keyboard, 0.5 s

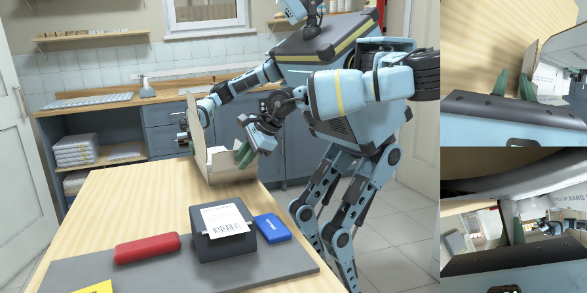R -125 369 1109, 20 23 -95, 98 -1 21, 3. L 31 314 821, -55 80 24, -19 -40 90, 26. Base. Camera 1220, -3 31 95, 100 9 0

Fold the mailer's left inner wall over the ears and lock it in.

R> f1 x3 L> d2 r23 w44 k15 l3 z24
